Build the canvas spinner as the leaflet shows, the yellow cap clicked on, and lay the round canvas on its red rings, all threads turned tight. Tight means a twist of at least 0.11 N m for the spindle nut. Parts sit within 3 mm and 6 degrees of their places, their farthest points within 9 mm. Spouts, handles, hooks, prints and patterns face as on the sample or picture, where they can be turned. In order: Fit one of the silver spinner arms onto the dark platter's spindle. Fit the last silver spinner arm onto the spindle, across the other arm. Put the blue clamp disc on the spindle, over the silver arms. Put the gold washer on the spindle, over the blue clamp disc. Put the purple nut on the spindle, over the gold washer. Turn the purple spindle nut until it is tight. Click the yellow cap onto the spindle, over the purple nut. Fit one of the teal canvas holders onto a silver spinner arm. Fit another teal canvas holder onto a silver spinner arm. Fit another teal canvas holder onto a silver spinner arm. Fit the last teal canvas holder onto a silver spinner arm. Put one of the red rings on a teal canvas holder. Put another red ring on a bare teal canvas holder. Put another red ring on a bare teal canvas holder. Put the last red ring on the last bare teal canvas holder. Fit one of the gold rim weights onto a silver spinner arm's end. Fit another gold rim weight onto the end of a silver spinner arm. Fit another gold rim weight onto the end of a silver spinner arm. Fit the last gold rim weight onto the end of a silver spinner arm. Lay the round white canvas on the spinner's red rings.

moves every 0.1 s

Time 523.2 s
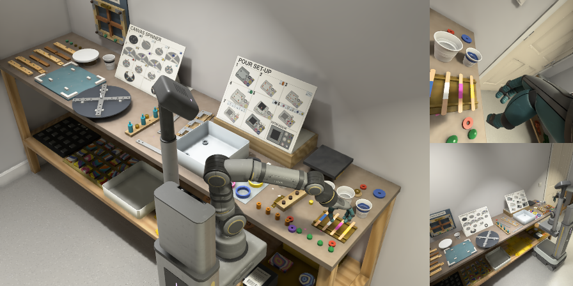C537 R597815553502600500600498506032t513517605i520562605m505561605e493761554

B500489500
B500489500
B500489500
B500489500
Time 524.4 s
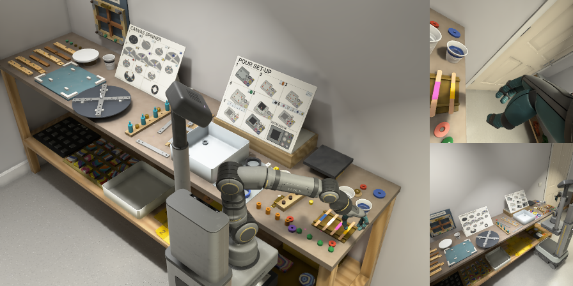C537 R607815544502600500600498506032t513517605i520562605m505561605e503761545

B500493500
B500493500
B500494500
B500495500
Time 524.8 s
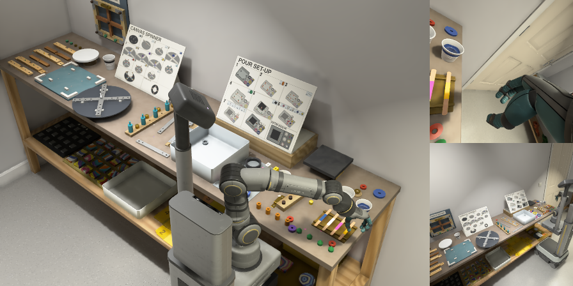C537 R610815542502600500600498506032t513517605i520562605m505561605e505761543

B500496500
B500497500
hold
B500499500
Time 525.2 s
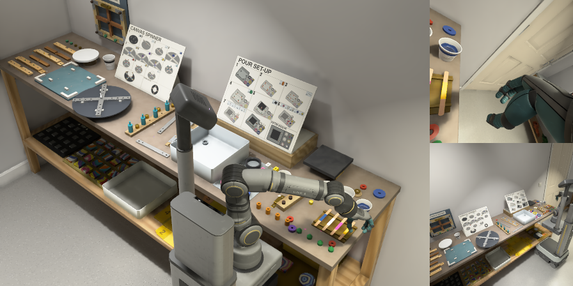C537 R611815541502600500600498506032t513517605i520562605m505561605e506761542

hold
hold
hold
hold
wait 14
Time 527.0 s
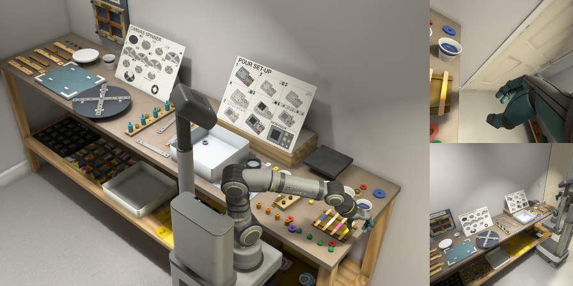C537 R611815541502600500600498506032t513517605i520562605m505561605e506761542

R509502514500499500500t500498500i500502500m500502500
R517503528500497500500t500492500i500507500m500508500
R527505544500495501500t500487500i500512500m500513500
R531506550500495501500
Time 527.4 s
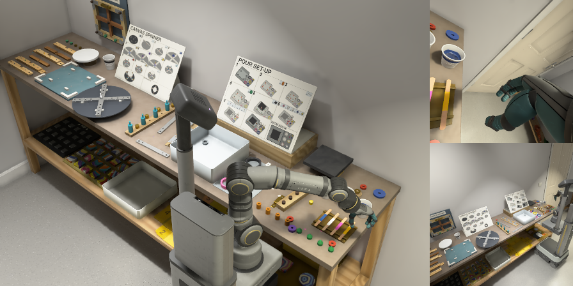C537 R615816549502600500600498509045t513511605i520568605m505569605e511760545

R534507556500494500500
R534507556500494500500
R534507557500494500500
R534508556500494500500
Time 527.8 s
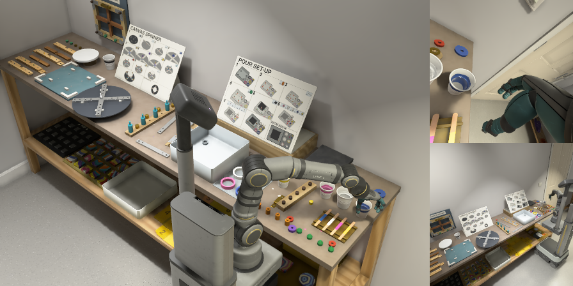C537 R628819570501600500599499516057t513504605i520574605m505574605e525760554

R534507557500494500500
R534507556500494500500
R534507556501494500500
R533508556501494500500
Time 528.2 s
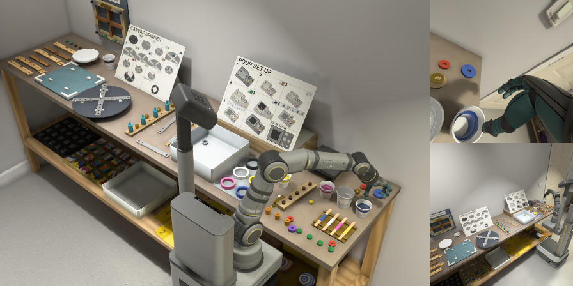C537 R640821591500600500597500524057t513504605i520574605m505574605e539765565

R533510555500494500500
R533513554500494500500
R530522549500495499500
R526529542501496499500
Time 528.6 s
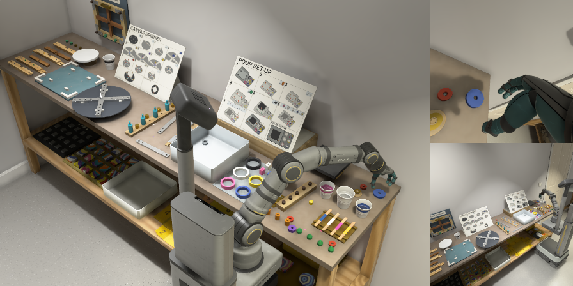C537 R650825609499600500595501530057t513504605i520574605m505574605e553776575

R517531528
R510527514
R504516504500499499500
R501507501
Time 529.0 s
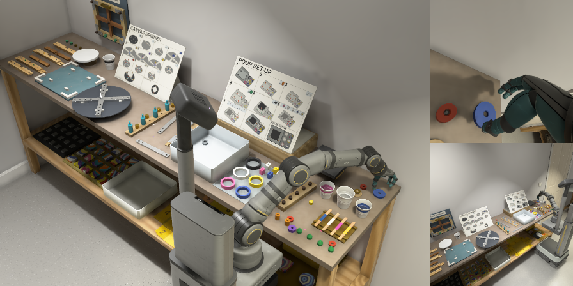C537 R656837619500600500594500533057t513504605i520574605m505574605e559784579

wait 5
R500499499
hold
R500499499
R500499499
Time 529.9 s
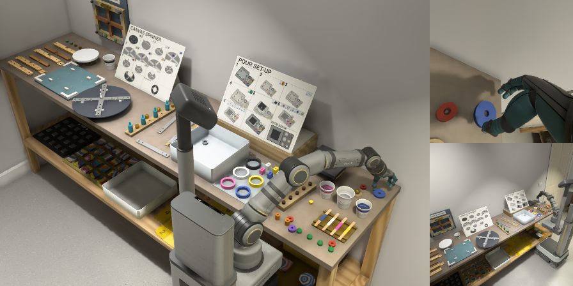C537 R655837618500600500594500533057t513504605i520574605m505574605e559784579

hold
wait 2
R498509499
R497518498500500501500
R497521498
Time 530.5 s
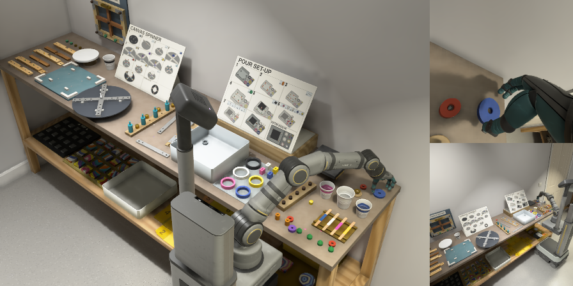C537 R655840618500600500594500533057t513504605i520574605m505574605e558783579

R498518499
R499511499
hold
R500501500
Rt500502500i500496500m500497500
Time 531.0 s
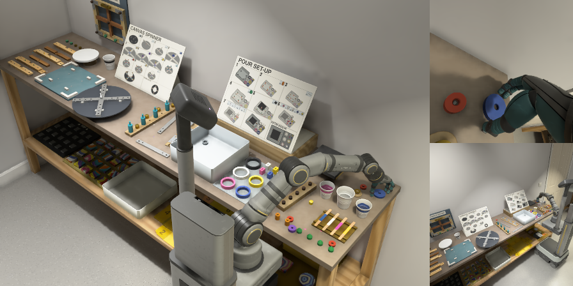C537 R654844618500600500594500533058t513504605i520574605m505575605e558784580

Rt500505500i500494500m500495500
Ri500494500
Rt500504500i500494500m500495500
Rt500504500i500495500m500495500
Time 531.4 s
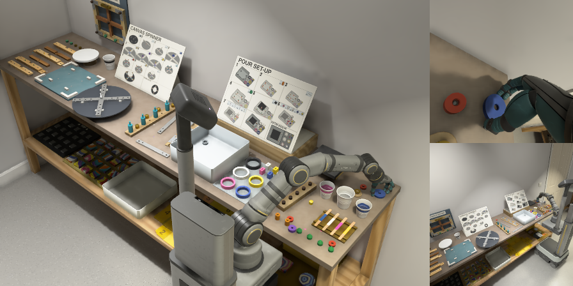C537 R654844618500600500594500533048t513508605i520567605m505571605e558784580

Rt500504500i500495500
Rt500499500i499500500m500495500
Rt500499500m500496500
Rm500496500
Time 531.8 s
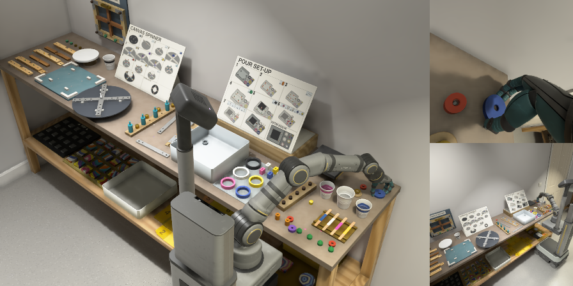C537 R654844618500600500594500533045t513509605i520566605m505566605e558784580

Rm500496500
Rt500502500i500499500m501500500
Rt500509500i500496500m500498500
Rt501515498i500494499m500495499
Rt501516498i500493499m500494499
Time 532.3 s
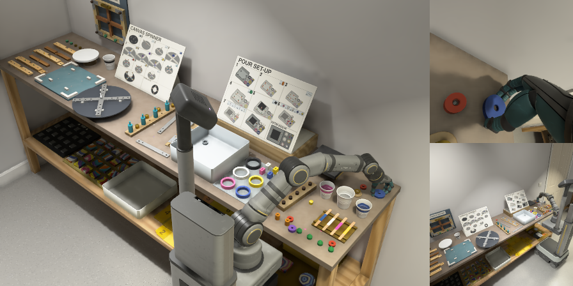C537 R654844618500600500594500533041t513511605i520565605m505565605e558784580

Rt501516498i499492499m500492498
Ri499491499m500491498
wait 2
R500488499
R498475498
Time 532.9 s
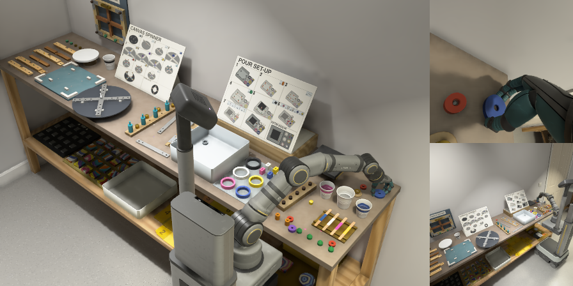C537 R654844618499600500594501533041t513511605i520564605m505564605e558783579

R494459493t501513498i499493499m500493499
R488453487t500511499i499495500m500494499
R482453479
R477457474
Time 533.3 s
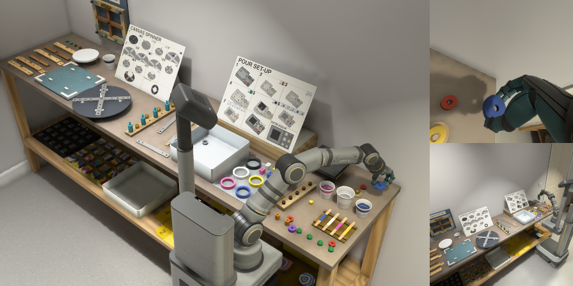C537 R651828613500600500594500533041t513510605i520564606m505564605e553777576

R474463471t501512499i500494499
R474469471t501514498m500493498
R479479476t501516498i499493499
R485487483i499493499m500492498
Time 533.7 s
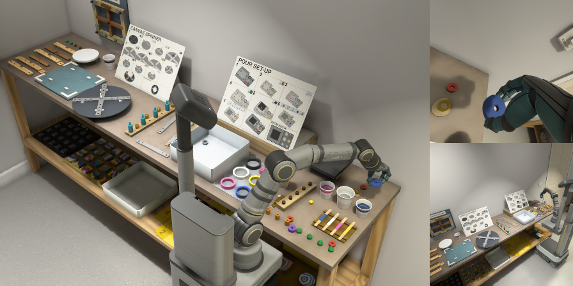C537 R642816603500600500594500533041t513510605i520564606m505564605e543768569

R492495491t501514498i499494499m500493498
Rt501511499i499495499m500494499
hold
hold
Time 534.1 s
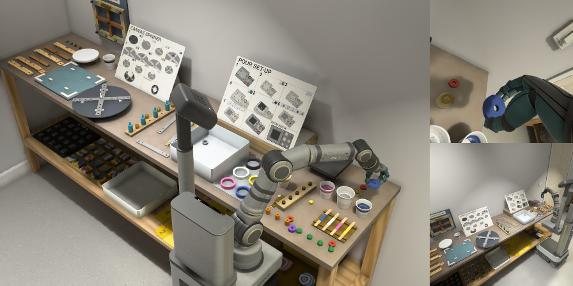C537 R640815601500600500594500533041t513510605i520564605m505564605e541766567

hold
hold
B500502500
B499506500
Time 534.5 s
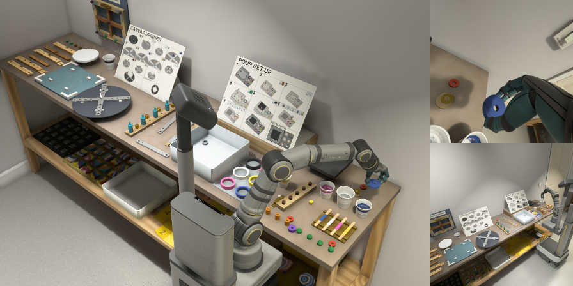C537 R639815601499600500594501533041t513510605i520564605m505564605e541767567

B499513500
B498521500
R499499501 B497529500
B496536500
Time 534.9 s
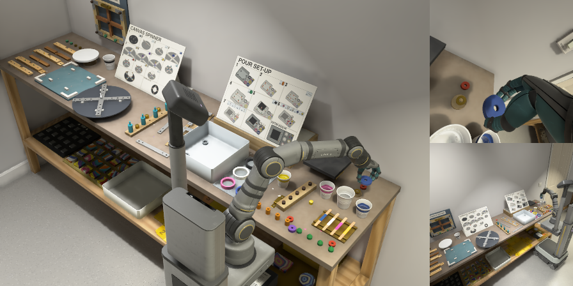C537 R631815607499600500594501533041t513510605i520564605m505564605e534767572

B496542500
B495547501
B494552501
B494557500
